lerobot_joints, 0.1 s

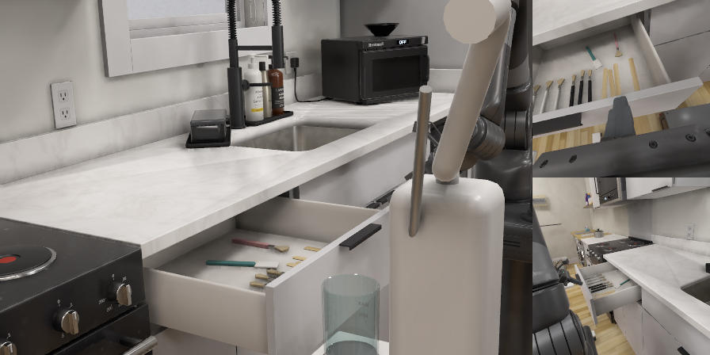R joints -100 23 -1 126 -61 61 143, 150 440 162, 78 2 -63, 3 -100 0, 0. Camera -449 1756 574, 56 -79 -24, -82 -56 -4
{"j1.pos": -100.1, "j2.pos": 22.7, "j3.pos": -0.5, "j4.pos": 125.9, "j5.pos": -61.3, "j6.pos": 61.1, "j7.pos": 143.4, "grip.pos": 0}

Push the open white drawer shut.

{"j1.pos": -103.4, "j2.pos": 28.4, "j3.pos": -0.9, "j4.pos": 125.7, "j5.pos": -62.3, "j6.pos": 60.3, "j7.pos": 150.2, "grip.pos": 0}
